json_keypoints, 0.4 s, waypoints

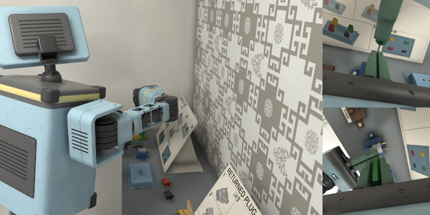R 524 -33 132, -1 0 -100, 53 -85 0, 18. L 520 -29 74, 63 -75 -20, -77 -64 -1, 2. Base. Camera -632 -897 812, 79 51 -35, 55 -84 1
{"right": {"points": [524.6, -32.1, 252.2, 514.0, -16.6, 132.2, 533.8, -48.6, 132.2]}, "left": {"points": [444.2, 60.7, 98.8, 511.1, -36.4, 74.3, 528.2, -22.1, 74.4]}, "base": [0.0, 0.0, 0.000]}

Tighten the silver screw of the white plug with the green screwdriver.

{"right": {"points": [524.4, -32.0, 250.2, 526.9, -23.1, 130.1, 520.8, -42.2, 130.3]}, "left": {"points": [444.4, 60.6, 99.4, 510.7, -37.1, 74.8, 529.2, -21.5, 74.9]}, "base": [0.0, -0.1, 0.000]}
